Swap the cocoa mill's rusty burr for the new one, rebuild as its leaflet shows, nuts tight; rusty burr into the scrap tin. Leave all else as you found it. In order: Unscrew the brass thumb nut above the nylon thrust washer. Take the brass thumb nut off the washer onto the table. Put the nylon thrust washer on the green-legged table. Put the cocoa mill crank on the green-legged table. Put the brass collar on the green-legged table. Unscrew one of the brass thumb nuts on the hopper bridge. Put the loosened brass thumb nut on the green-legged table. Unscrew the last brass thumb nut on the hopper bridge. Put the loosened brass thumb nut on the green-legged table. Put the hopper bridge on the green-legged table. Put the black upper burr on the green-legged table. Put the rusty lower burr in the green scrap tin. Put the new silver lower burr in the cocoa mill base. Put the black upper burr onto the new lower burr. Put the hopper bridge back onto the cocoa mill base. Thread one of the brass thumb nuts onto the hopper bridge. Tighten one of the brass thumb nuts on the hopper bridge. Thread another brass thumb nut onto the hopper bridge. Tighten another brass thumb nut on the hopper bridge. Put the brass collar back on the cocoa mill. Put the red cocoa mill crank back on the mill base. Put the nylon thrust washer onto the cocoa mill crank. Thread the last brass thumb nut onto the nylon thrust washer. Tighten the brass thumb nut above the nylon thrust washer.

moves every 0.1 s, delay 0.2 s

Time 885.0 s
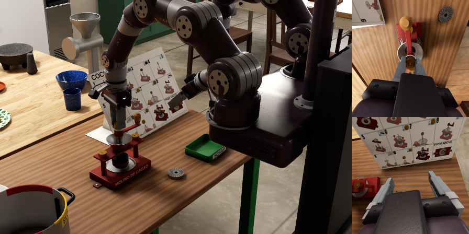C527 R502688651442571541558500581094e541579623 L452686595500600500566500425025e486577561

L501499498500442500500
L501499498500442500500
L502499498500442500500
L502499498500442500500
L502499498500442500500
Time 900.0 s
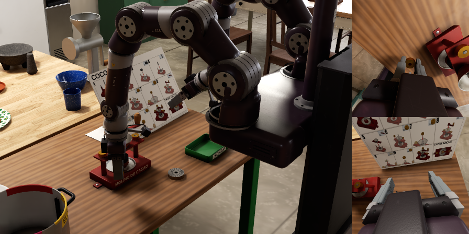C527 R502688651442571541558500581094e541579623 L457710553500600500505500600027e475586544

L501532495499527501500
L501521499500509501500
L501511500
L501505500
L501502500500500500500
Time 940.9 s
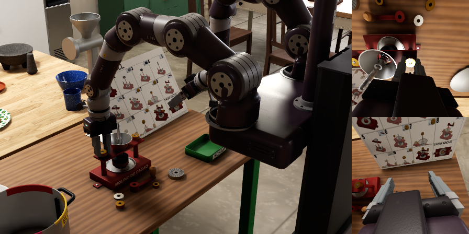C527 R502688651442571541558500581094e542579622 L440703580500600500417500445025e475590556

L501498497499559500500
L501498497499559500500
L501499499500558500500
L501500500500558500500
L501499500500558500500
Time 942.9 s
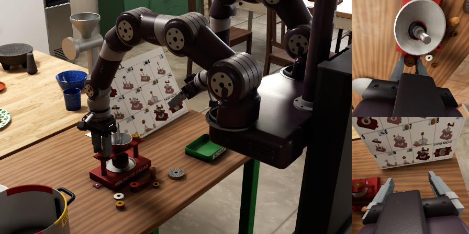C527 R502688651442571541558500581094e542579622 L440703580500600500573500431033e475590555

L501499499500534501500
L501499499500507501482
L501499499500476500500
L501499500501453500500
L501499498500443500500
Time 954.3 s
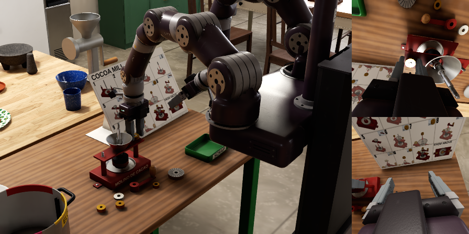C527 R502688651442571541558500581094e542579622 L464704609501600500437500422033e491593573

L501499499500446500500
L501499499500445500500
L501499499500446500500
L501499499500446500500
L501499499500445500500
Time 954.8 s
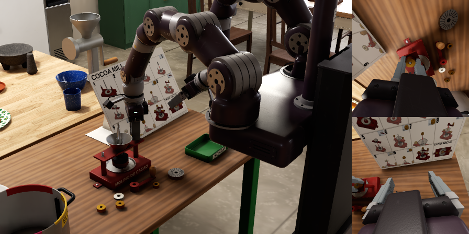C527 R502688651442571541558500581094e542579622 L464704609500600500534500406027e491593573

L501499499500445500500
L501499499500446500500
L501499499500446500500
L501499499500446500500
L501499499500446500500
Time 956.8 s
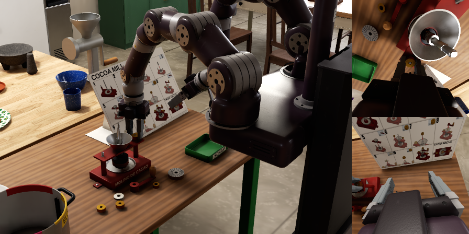C527 R502688651442571541558500581094e542579622 L464704609500600499402500517027e491593573

L501499499500469500500
L501499499500490500500
hold
hold
L501499499500525500510
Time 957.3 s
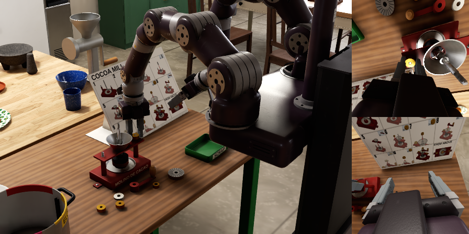C527 R502688651442571541558500581094e542579622 L464704609501600500409500459027e491593573

L501499499500550500506
L501499499500557500500
L500499499501558500500
L500499499501558500500
L500499499500558500500
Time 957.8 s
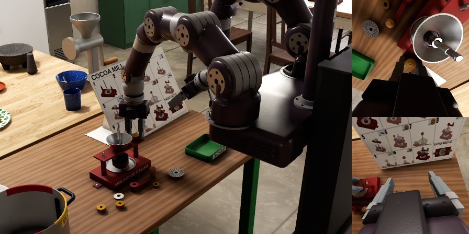C527 R502688651442571541558500581094e542579622 L464704609500600499404500529033e491593573

L501499499500558500500
L501499499500558500500
L501499499500558500500
L501500499500558500500
L500500499500558500500
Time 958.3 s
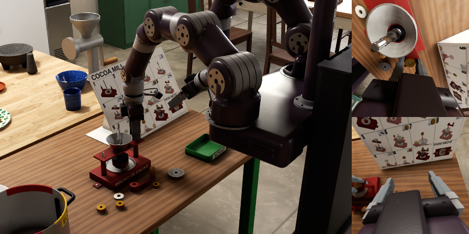C527 R502688651442571541558500581094e542579622 L464704609500600500484500599033e491593573

L500499499500558500500
L501499499500558500500
L501499499500558500500
L501499499500558500500
L500499499500558501500
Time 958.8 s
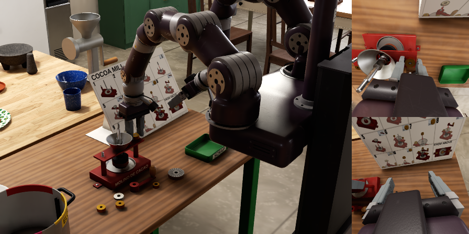C527 R502688651442571541558500581094e542579622 L464704609500600500582500557033e491593573

L500499499500558501500
L501499499500558500500
L501499499500558500500
L501499499500558500500
L501499499500558500500
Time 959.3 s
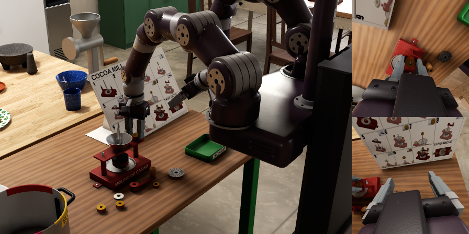C527 R502688651442571541558500581094e542579622 L464704609500600500587500451033e491593573

L500499499500554500500
L500499499500533500500
L501499499500507500482
L501499499501476500500
L501499499501452500500
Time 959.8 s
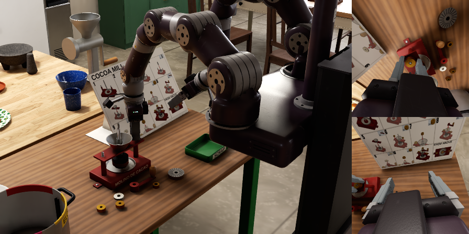C527 R502688651442571541558500581094e542579622 L464704609500600500520500402032e491593573

L501499499500443500500
L501499499500442500500
L501499499500442500500
L501499499500442500500
L501499499500442500500
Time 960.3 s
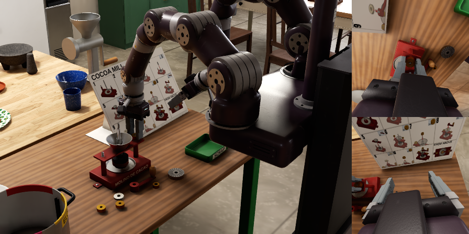C527 R502688651442571541558500581094e542579622 L464704609500600500591500458027e491593572

L501499499500442500500
L501499499500442500500
L501499499500442500500
L501499499500442500500
L501499499500442500500
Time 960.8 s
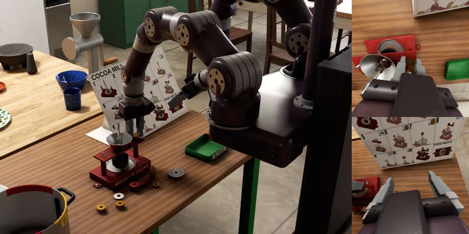C527 R502688651442571541558500581094e542579622 L464704609500600500577500563027e491593572

L501499499500442500500
L501499499500442500500
L501499499500442500500
L501499499500442500500
L501499499500442500500
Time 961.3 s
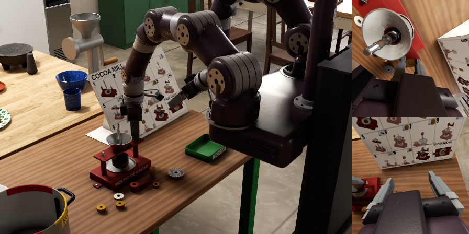C527 R502688651442571541558500581094e542579622 L464704609500600500477500597027e491593572

L501499499500441500500
L501499499500442500500
L501499499500442500500
L501499499500442500500
L501499499500446500500
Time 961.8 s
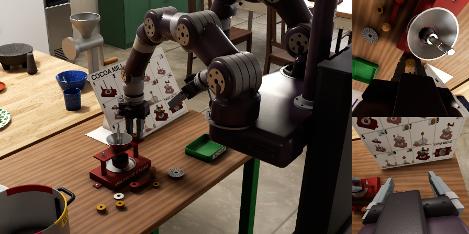C527 R502688651442571541558500581094e542579622 L464704609500600500402500521027e491593572

L501499499500466500500
hold
hold
hold
L501499499500525500510
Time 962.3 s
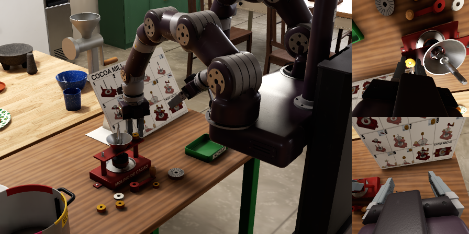C527 R502688651442571541558500581094e542579622 L464704609500600500409500459027e491593572

L501499499500550500506
L501499500500557500500
L500499500500558500500
L500499499500559500500
L500499498500558500500
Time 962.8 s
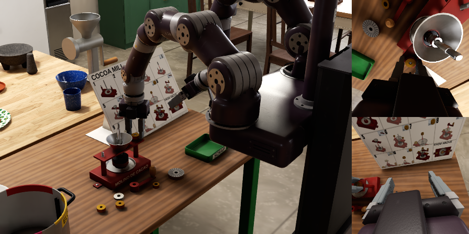C527 R502688651442571541558500581094e542579622 L464704609500600499404500528033e491593573

L501499499500558500500
L501499499500558499500
L501499499500558499500
L500499499500558500500
Re501501500 L500499499500558500500e498498502
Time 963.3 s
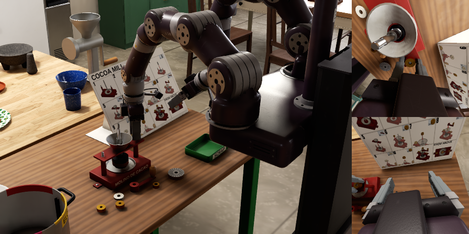C527 R502688651442571541558500581094e542579622 L464704609500600500484501599033e491593573

L501499499500558500500
L501499499500558500500
L501499499500558500500
L500499499500558500500
L500499499500558500500
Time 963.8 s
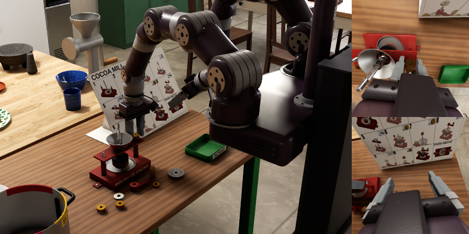C527 R502688651442571541558500581094e542579622 L464704609500600500582500557033e491593573

L501499499500558500500
L501499499500558500500
L501499499501558500500
L500499499501558500500
L500499499500558501500
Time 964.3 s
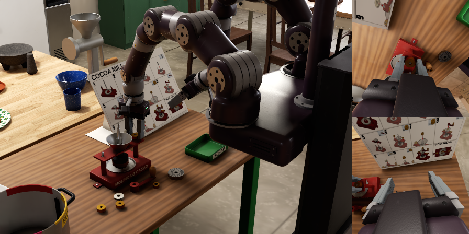C527 R502688651442571541558500581094e542579622 L464704609500600500587500451033e491593573

L501499499500558501500
L501499499500558500500
L501499499500554500500
L500499499500533500500
L501499499500507500482
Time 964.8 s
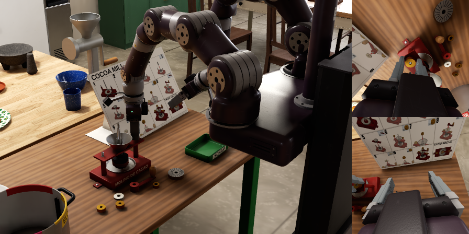C527 R502688651442571541558500581094e542579622 L464704609500600500495500400033e491593573

L501499499500477500500
L501499499501452500500
L501499499501443500500
L501499499500442500500
L501499499500442500500
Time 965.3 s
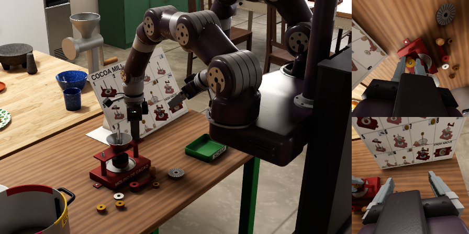C527 R502688651442571541558500581094e542579622 L464704609500600500524500403027e491593573

L501499499500442500500
L501499499500442500500
L501499499500441500500
L501499499500442500500
L501499499501442500500
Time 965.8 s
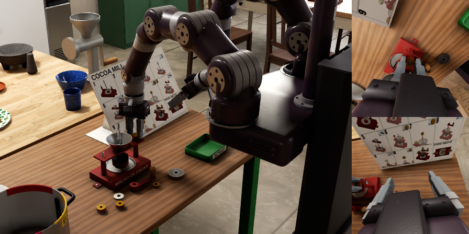C527 R502688651442571541558500581094e542579622 L464704609500600500598500479027e491592573

L501499499501442500500
L501499499500442500500
L501499499500442500500
L501499499500442500500
L501499499500442500500
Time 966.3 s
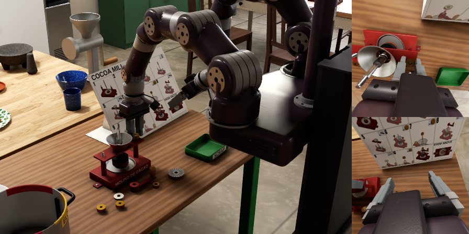C527 R502688651442571541558500581094e542579622 L464704609500600500561501579026e491592573

L501499499501442500500
L501499499501442500500
L501499499500442500500
L501499499500442500500
L501499499501442500500
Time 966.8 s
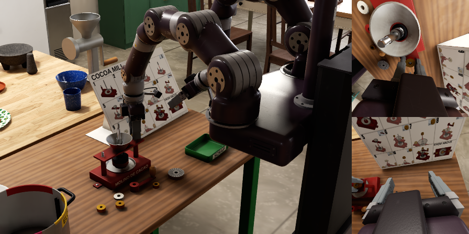C527 R502688651442571541558500581094e542579622 L464704609500600499456500590026e491593573

L501499499500441500500
L501499499500442500500
L501499499500442500500
L501499499500446500500
L501499499500467500500
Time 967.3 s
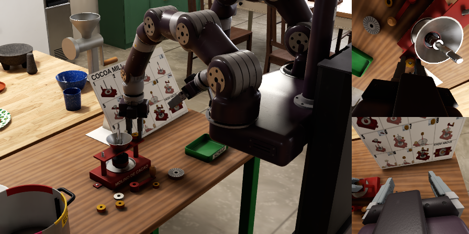C527 R502688651442571541558500581094e542579622 L464704609500600500400500499026e491593573

L501499499500489500500
hold
hold
L501499499500525500510
L501499499500550500506
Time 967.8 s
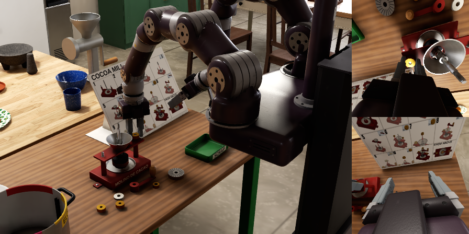C527 R502688651442571541558500581094e542579622 L464703609500600500409500459026e491593573

L501499499500557500500
L500499499501558500500
L500499499501559500500
L500499499500558500500
L501499499500558500500
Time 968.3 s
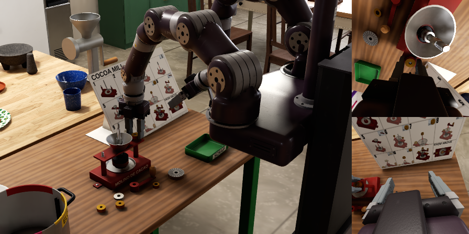C527 R502688651442571541558500581094e542579622 L464703609500600500413500550032e491593573

L501499499500558500500
L501499499500558500500
L501499499500558500500
L500499499500558500500
L500500499500558500500
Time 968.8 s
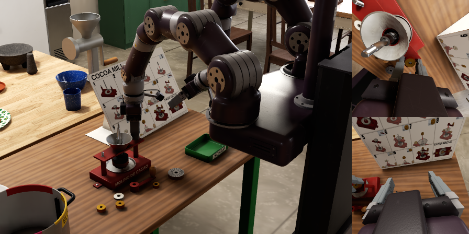C527 R502688651442571541558500581094e542579622 L464703609500600500507500600032e491592573

L501500499500558500500
L501499499500558501500
L501498499500558501500
L501499499500558500500
L500499499500558500500
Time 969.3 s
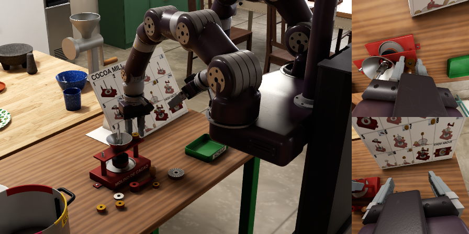C527 R502688651442571541558500581094e542579622 L464704609500600500593500537032e491593573

L500499499500558500500
L500499499500558500500
L501499499500558501500
L501499499500558501500
L501499499500558500500
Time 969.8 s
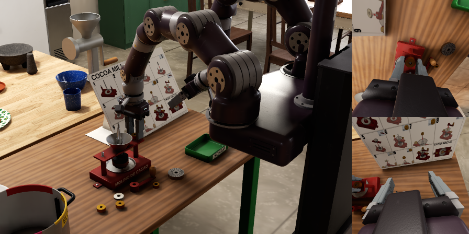C527 R502688651442571541558500581094e542579622 L464704609500600500574500433032e491593572

L500499499500558500500
L500499499500554500500
L501499499500533500500
L501499499501507500483
L501499499501477500500
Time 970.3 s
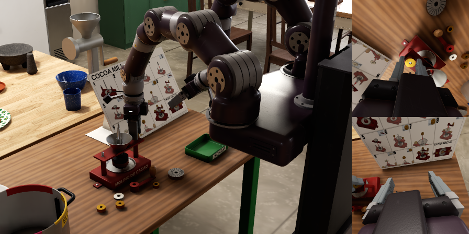C527 R502688651442571541558500581094e542579622 L464703609500600500479500402032e491593573

L501499499500453500500
L501499499500443500500
L501499499500441500500
L501499499500441500500
L501499499500442500500
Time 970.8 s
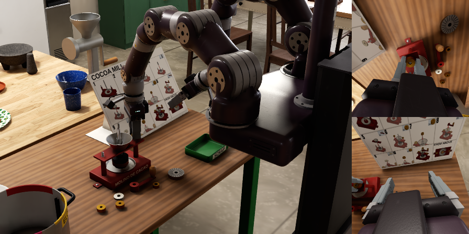C527 R502688651442571541558500581094e542579622 L464703609500600500545500410025e491592572

L501499499500442500500
L501499499500442500500
L501499499500442500500
L501499499500442500500
L501499499500442500500
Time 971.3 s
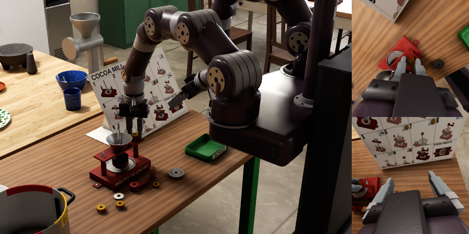C527 R502688651442571541558500581094e542579622 L464703609500600500600500502025e491592572

L501499499500442500500
L501499499501442500500
L501499499501442500500
L501499499500442500500
L501499499500442500500
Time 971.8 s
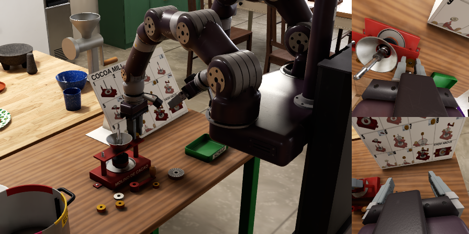C527 R502688651442571541558500581094e542579622 L464703609500600500542500591025e491593573

L501499499501442500500
L500499499501442500500
L500499499500442500500
L501499499500442500500
L501498500500442500500
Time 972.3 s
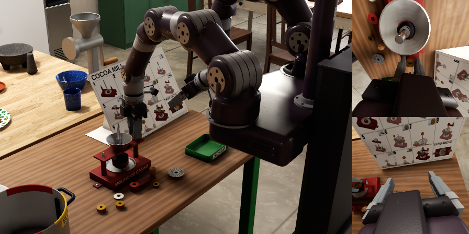C527 R502688651442571541558500581094e542579622 L464703609500600500437500578025e491593572

L501498499500442500500
L501497499500442500500
L501497499500446501500
L500498499500466501500
hold
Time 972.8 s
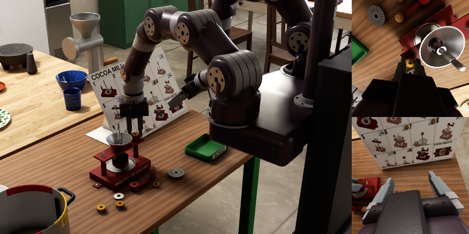C527 R502688651442571541558500581094e542579622 L464703609501600500403501478025e491592572

hold
hold
L501494499
L501488499
L501485499
